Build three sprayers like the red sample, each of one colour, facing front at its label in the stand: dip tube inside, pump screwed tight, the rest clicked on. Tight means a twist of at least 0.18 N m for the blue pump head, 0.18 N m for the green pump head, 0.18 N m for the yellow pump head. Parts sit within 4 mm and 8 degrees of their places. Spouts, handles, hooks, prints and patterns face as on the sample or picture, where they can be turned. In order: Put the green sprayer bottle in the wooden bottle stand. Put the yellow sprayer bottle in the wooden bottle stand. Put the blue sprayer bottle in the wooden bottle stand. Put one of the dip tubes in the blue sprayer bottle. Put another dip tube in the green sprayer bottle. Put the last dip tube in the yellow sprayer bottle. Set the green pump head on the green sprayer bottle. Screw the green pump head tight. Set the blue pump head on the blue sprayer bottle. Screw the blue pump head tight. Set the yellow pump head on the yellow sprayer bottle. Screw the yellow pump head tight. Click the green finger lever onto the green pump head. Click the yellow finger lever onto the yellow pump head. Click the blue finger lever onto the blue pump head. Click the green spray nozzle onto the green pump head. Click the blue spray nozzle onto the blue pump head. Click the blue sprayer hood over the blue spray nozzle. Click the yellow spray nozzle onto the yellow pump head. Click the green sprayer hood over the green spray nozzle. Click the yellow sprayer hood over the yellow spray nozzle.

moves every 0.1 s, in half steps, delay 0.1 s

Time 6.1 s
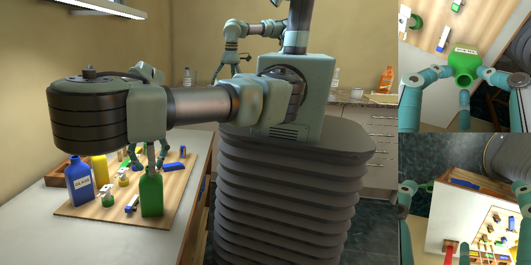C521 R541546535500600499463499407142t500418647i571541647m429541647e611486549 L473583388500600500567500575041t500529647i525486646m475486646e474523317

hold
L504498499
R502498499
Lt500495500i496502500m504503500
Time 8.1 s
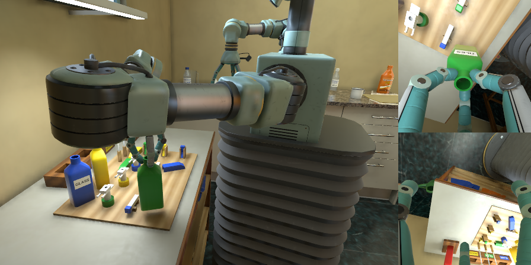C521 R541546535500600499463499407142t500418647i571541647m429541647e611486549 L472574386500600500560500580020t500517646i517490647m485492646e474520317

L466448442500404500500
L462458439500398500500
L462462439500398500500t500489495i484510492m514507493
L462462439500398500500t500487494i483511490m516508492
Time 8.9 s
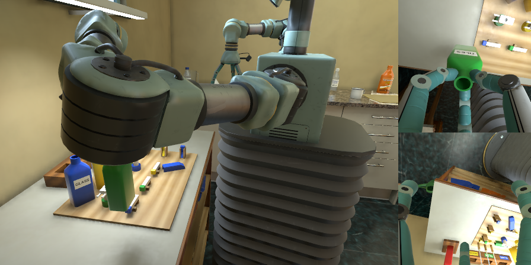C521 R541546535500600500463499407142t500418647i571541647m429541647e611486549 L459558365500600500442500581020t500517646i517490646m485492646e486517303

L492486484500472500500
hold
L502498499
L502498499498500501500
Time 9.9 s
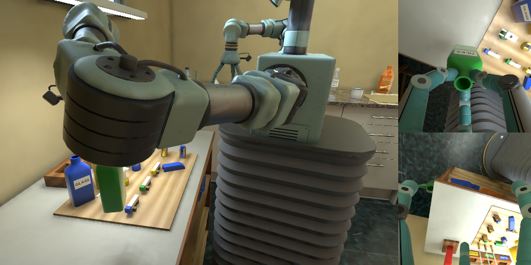C521 R541546535500600500463499407142t500418647i571541647m429541647e610486549 L456556362500600500427500569019t500517646i517490646m485492646e487517302

L503498501
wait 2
Li481512488m517508490 B501499497
B503495488
B506490475
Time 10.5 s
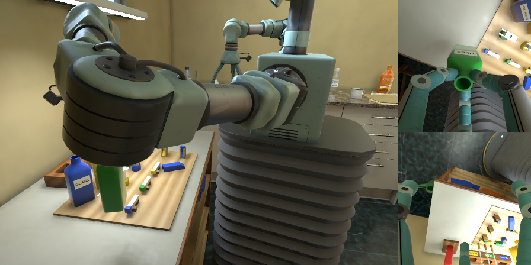C521 R541546535500600500463500407142t500418647i571541647m429541647e611486549 L456556363500600500428500569019t500517646i517490646m485492646e487517303

L502496506500500500500 B509485462
B511480451
B513475441
B515472433
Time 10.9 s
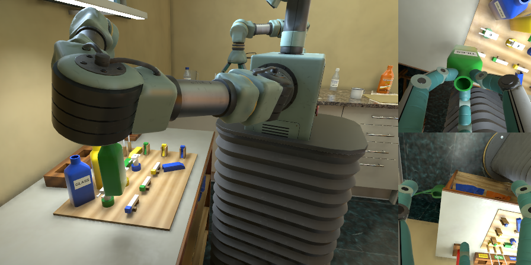C521 R553546544500600500454500411142t500418647i571541647m429541647e623486552 L450556382500600500435500576019t500517646i517490646m485492646e475517320

B516470427
B516469423
B517468422
B517469424
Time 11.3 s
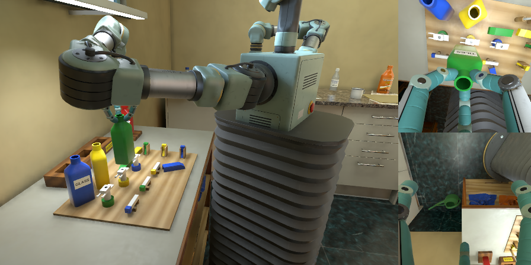C521 R579546561500600500436499423142t500418647i571541647m429541647e650486553 L445556424500600500453500588019t500517646i517490646m485492646e456517357

B516471428
Lm517507491 B514473434
B512476442
B510481452
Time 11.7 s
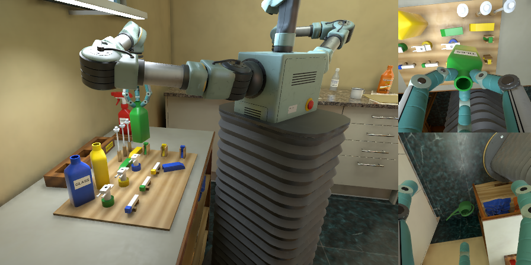C521 R612546573499600500420499440142t500418647i571541647m429541647e682486547 L449556471500600500475500597019t500517646i517490646m485492646e444517407

B508486464
B506491477
B503496490
hold
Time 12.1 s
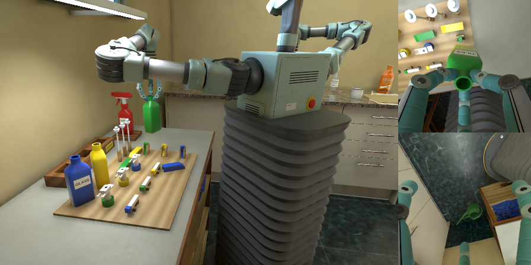C521 R626546575499600500415499448142t500418647i571541647m429541647e690486544 L455556489500600500484500599019t500517646i517490646m485491646e443517422

hold
hold
hold
hold
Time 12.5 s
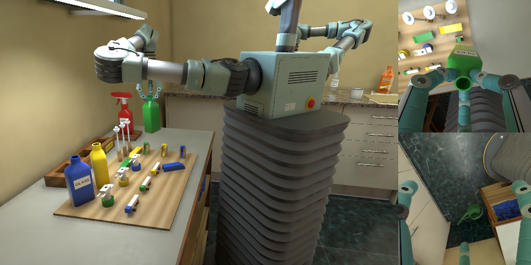C521 R626546574500600500414500448142t500418647i571541647m429541647e690486544 L454556489500600500484500599019t500517646i517490646m485491646e442517422

hold
hold
hold
hold
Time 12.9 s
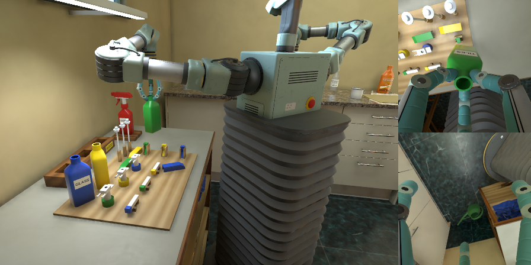C521 R626546575499600500414499448142t500418647i571541647m429541647e690486544 L454556489500600500484500599019t500517646i517490646m485491646e442517423

E506499
E527496
E558491
E593486
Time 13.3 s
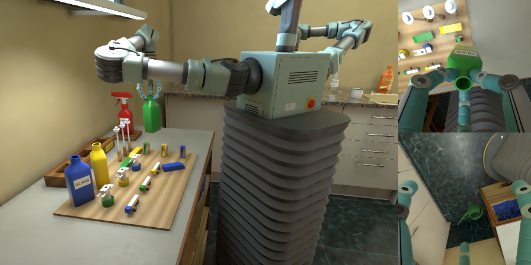C521 R626546575500600500414499448142t500418647i571541647m429541647e690486544 L454556489500600500484500599019t500517646i517490646m485491646e442517423

E621481
E637479
E639478
E627480
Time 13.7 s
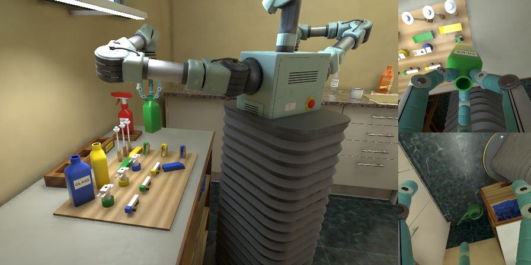C521 R626546575500600500414499448142t500418647i571541647m429541647e690486544 L454556489500600500484500599019t500517646i517490646m485491646e442517423

E601484
E565490
hold
hold
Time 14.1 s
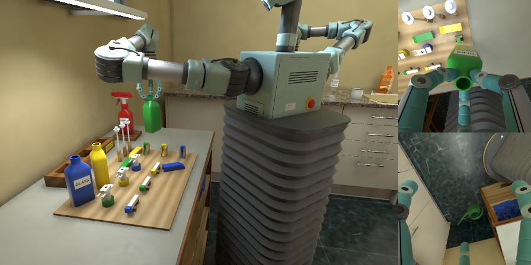C521 R626546575500600500414499448142t500418647i571541647m429541647e690486544 L454556489500600500484500599019t500517646i517490646m485491646e442517423

hold
hold
hold
hold
L490496468500466500500
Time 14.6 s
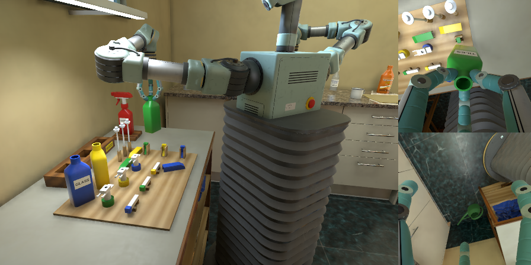C521 R626546575500600500414499448142t500418647i571541647m429541647e690486544 L454556489500600500484500599019t500517646i517490646m485491646e442517423

L477494438500430500500
L469492418500406500500
L469490414500404500500
L469490416500404500500
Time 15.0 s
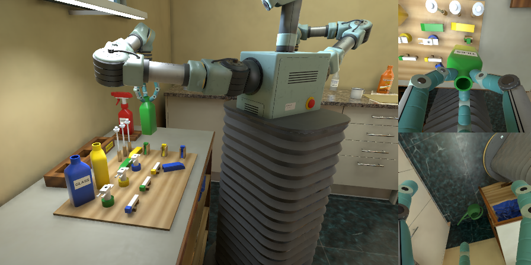C521 R626546575499600500414499448142t500418647i571541647m429541647e690486544 L451556480500600500450500587019t500517646i517490646m485491646e444519414

L467492420500404500500
L463494424500402500500t501486493i480512488m516507492
L459494430500402500500
L455496435498402500500
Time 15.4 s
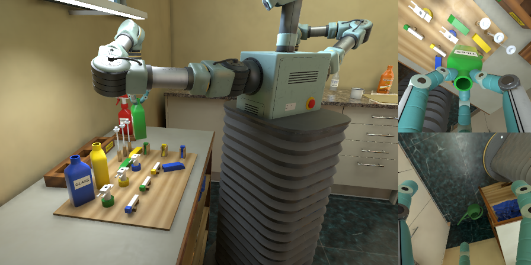C521 R626546575500600500414499448142t500418647i571541647m429541647e690486544 L444555465500600501409500540019t500517646i517490646m485491646e449523400

L451498443498404500500
L445500451498404500500
L440502459500404502500
L430504471500404502500
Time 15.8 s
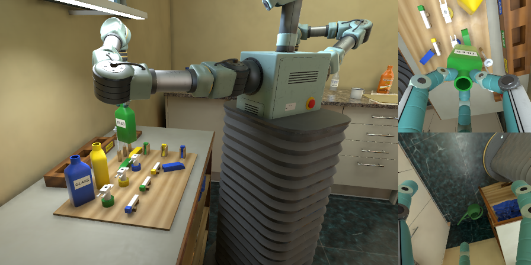C521 R626546575500600500414499448142t500418647i571541647m429541647e690486544 L435555454501600500403501478020t500517646i517490646m485491646e453525393

L424506481500404500500
L418512495500404500500
L416516505498402500500
L414522515498402502500
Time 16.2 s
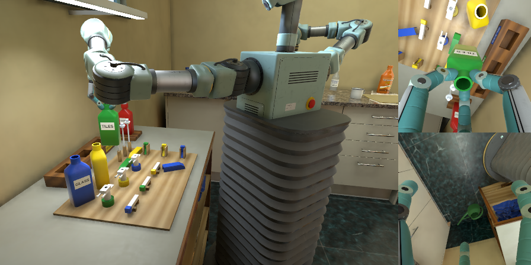C521 R626546575500600500414500448142t500418647i571541647m429541647e690486544 L420556450501600501435501424020t500517646i517490646m485491646e452525394

L414526525500402502500t501486494
L414532537500404502500t501486494e475488566
L415536545500404502500t501486494e469486580
L417538553500406502500t501486493
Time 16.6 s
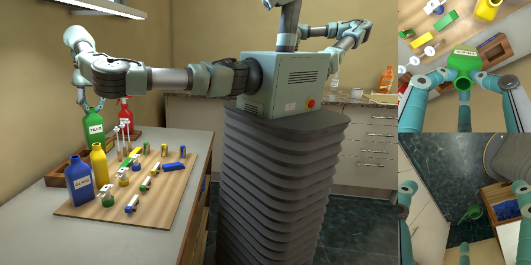C521 R626546575500600500414500448142t500418647i571541647m429541647e690486544 L403562454501600500493500400019t500517646i517490646m485491646e447524404

L423540555500412502500t501486493
L439532547500430502500t501487493
L458522534502452502500t501487493
L480510518502474502500t501487493
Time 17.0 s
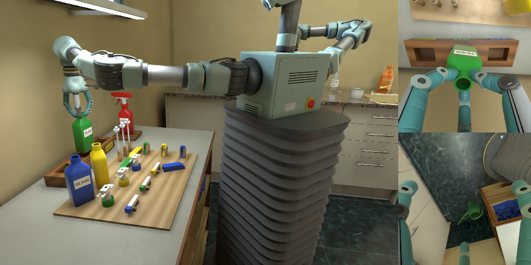C521 R626546575500600500414500448142t500418647i571541647m429541647e690486544 L387570465501600499551499414019t500516646i517490646m485491646e442523424

Lt501487494
Lt501487494
Lt501487494
Lt501487493
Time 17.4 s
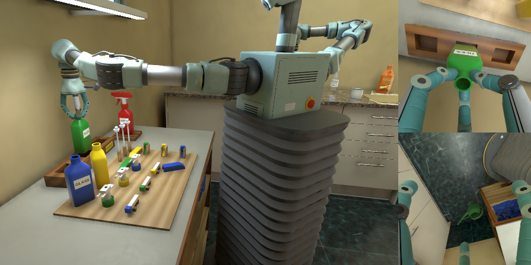C521 R626546574500600500414500448142t500418647i571541647m429541647e690486544 L385572466500600500558500418020t500517646i517490646m485491646e442523425

Lt501487493i480512487
Lt501487493m516507492
L504494500t501487494
Lt501487494
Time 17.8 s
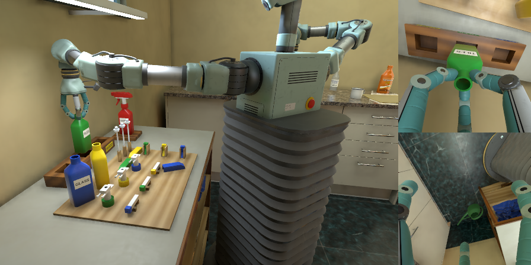C521 R626546575500600500414500448142t500418647i571541647m429541647e690486544 L385572467500600500557500418019t500516646i517490646m485491646e442523425

Lt501487494
Lt501487494
L502496500t501487494
Lt501487494
L502500498500502500500t501487494
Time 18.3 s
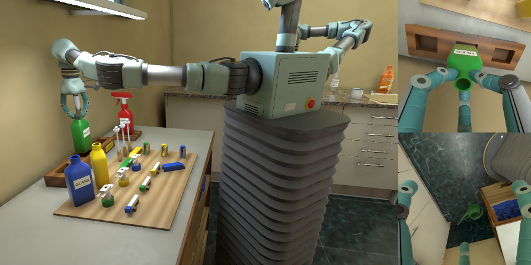C521 R626546575500600500414500448142t500418647i571541647m429541647e690486544 L385571467500600500557500418020t500517646i516490646m485491646e442523425

L504508492502504500500t501487494
L506516488502506500500t501487494
L504520490t501487494
L504528494t501487494i480513488
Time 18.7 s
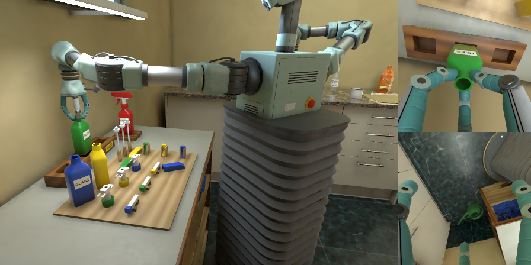C521 R626546575500600500414500448142t500418647i571541647m429541647e690486544 L386574466500600501555501416020t500517646i516490646m485491646e442524424

L502540498t501487494
L504544500t501487494
L502538500t501486494
L502524498t501486494
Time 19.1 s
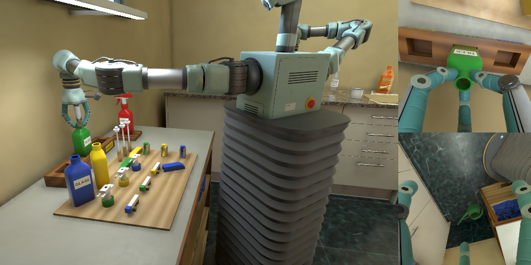C521 R626546575500600500414500448142t500418647i571541647m429541647e690486544 L386581465501600501555500416020t500517646i517490646m485491646e442527423

L502510498502500500500t501487494
Lt501487493
Lt501487493
Lt501487494
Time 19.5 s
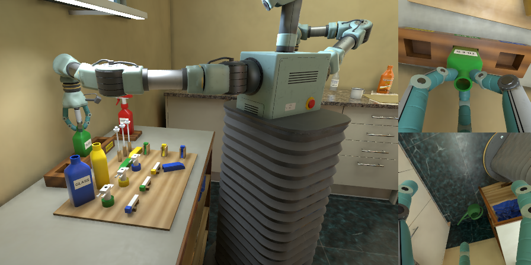C521 R626546575500600500414499448142t500418647i571541647m429541647e690486544 L386584465501600502555501416019t500516646i517490646m485491646e442528422

Lt501490495i485510491m512505494
L502496500t500497499i495503498m504502499
Lt500501500i501500500m499500500
L502494500t500502500i501499500m498499500
L504488498500502500500t500503500i502499500m497498500
L506458496500506500500t500504500i503498500m497498500
L512430488500516500500t500509500i507496500m493496500
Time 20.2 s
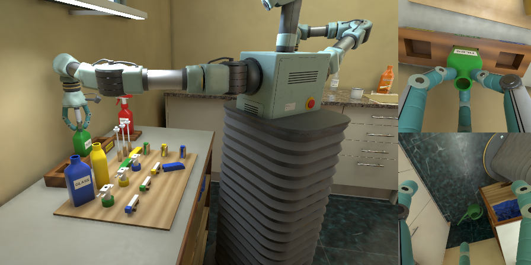C521 R626546575500600500414500448142t500418647i571541647m429541647e690486544 L386583465501600502554501416025t500519646i519489647m482490646e442528422

L524432474500544502500i506497500
L539458456500572502500m495497500
L547484443500590502500t500502500i501500500
L549496439500594500500
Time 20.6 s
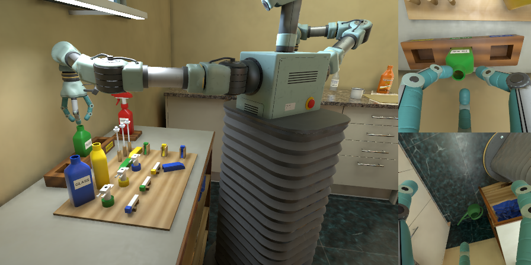C521 R626546575500600500414500448142t500418647i571541647m429541647e690486544 L390573460500600501524501403041t500528646i525485647m476486646e444525412

L549500441500596500500
L549502441498596500500
L549500443498596502500
L549500443500596502500
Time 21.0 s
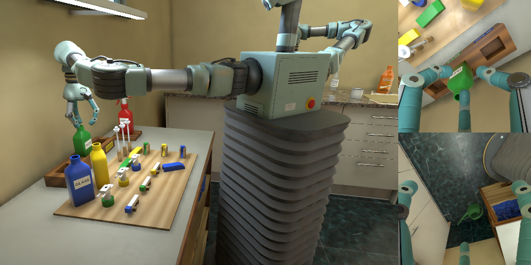C521 R626546574500600500414500448142t500418647i571541647m429541647e690486544 L398573450500600501470501404042t500529646i525486647m475486646e448526401

L551500443500596500500
L551500441500596500500
L549500441498596500500e537506442
L549500441500596500500e539504442
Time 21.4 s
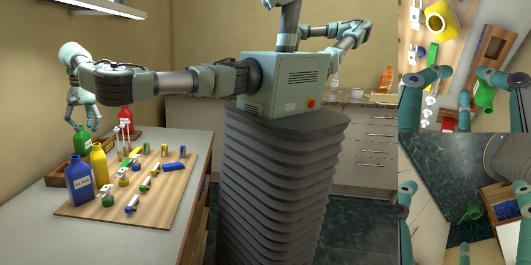C521 R626546575500600500414500448142t500418647i571541647m429541647e690486544 L407574439500600501420500440042t500529646i525486647m475486646e455527389

L549500443500596500500e541504446
L547500443500594500500e543500447
L541500452498582500500
L534500462498566500500
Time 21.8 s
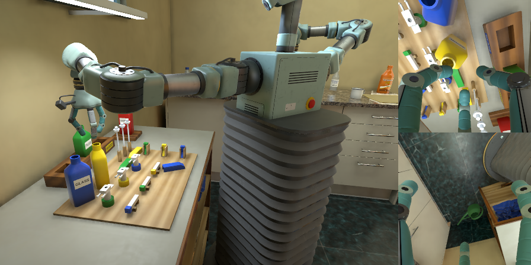C521 R626546575500600500414500448142t500418647i571541647m429541647e690486544 L417574427500600500400500505042t500529646i525486647m475486646e466527376

L522498478500540500500
hold
hold
hold
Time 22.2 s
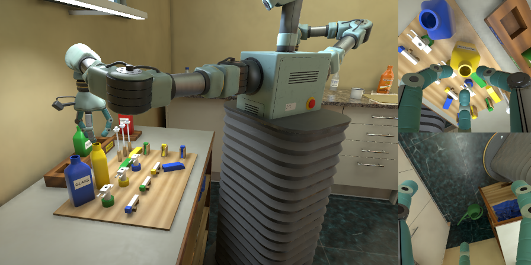C521 R626546574500600500414500448142t500418647i571541647m429541647e690486544 L421574423500600500404500529042t500529646i525486647m475486646e468526373

hold
hold
L502498496
hold
hold
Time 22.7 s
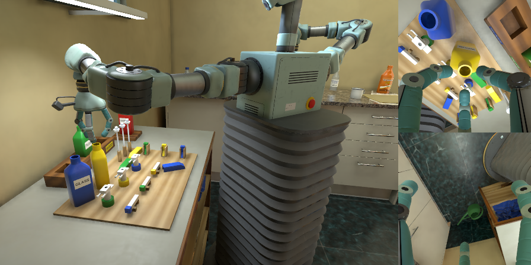C521 R626546575500600500414500448142t500418647i571541647m429541647e690486544 L420574423500600500404500528042t500529646i525486647m475486646e468526373

hold
L502520502
L504542504
L504548502
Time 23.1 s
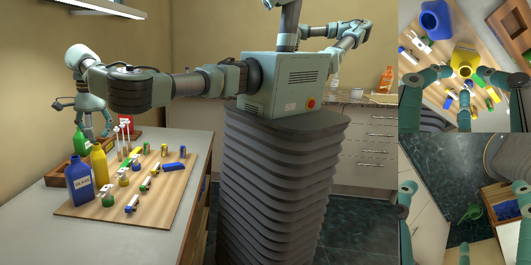C521 R626546575500600500414500448142t500418647i571541647m429541647e690486544 L420576423500600500404500528042t500529646i525486647m475486646e469527373

L502538500500500500500
L502520498
hold
L502498500
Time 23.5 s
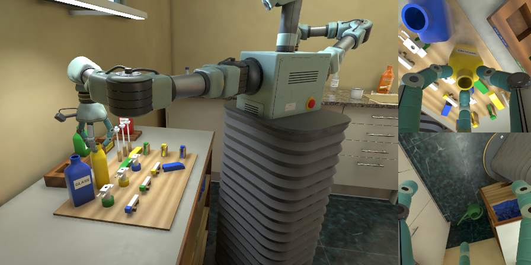C521 R626546575500600500414500448142t500418647i571541647m429541647e690486544 L421584424500600500404500528042t500529646i525486647m475486646e469528373

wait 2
Lt500496500i496503500m504502500
hold
Lt500496500i495502500m504502500
Lt500496500i495502500m504502500
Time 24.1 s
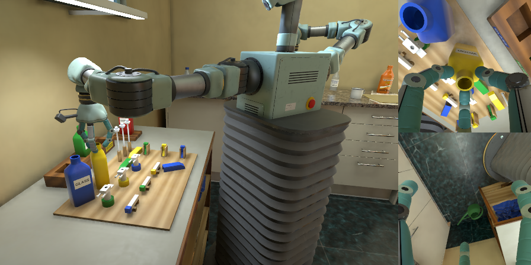C521 R626546575500600500414500448142t500418647i571541647m429541647e690486544 L420584424500600500404500528034t500525646i522488647m478487646e469528373

Lt500496500i495502500m504502500
Lt500496500i496503500m504502500
Lt500496500i495503500m504503500
Lt500496500i495503500m504503500
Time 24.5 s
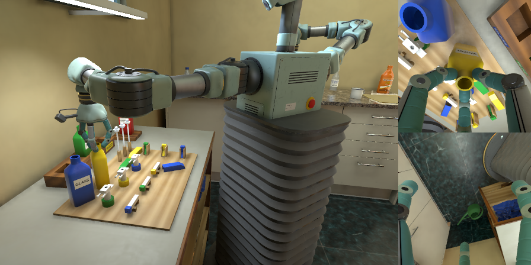C521 R626546575500600500414500448142t500418647i571541647m429541647e690486544 L420584424500600500404500528025t500521646i517490647m482489647e469528373

Lt500499500i498501499m501501500
Lt500494497i491505495m508505496
Lt500488494i484509490m515508491
Lt500485492i481512488m519510488
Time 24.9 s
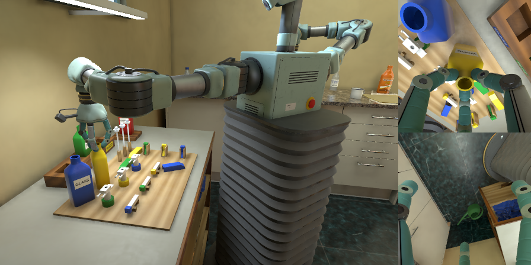C521 R626546575500600500414500448142t500418647i571541647m429541647e690486544 L421584424500600500404500528022t500519646i515491647m483491647e469528373

L502480500t500486493i482511489e498502502
L502448500t500489495i484510491m515508492e494494502
L496428518500484500500t500491496i487508493m512506494e480492518
L489428546500456500500
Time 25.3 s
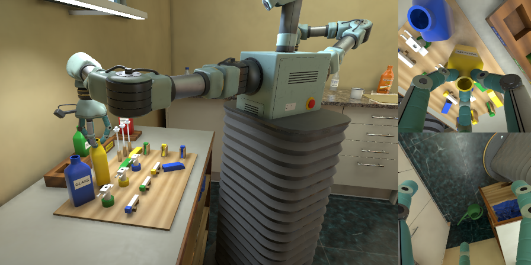C521 R626546574500600500414500448142t500418647i571541647m429541647e690486544 L420577424500600500403500526020t500519646i515491646m484491646e468528374

L479444578500430500500t500490495i486508492m513506493
L471458598500414500500t500488495i484510491m515507493
L469470606500406500500t500487494i482511490m517508491
L469474608500404500500t500486494i481511489
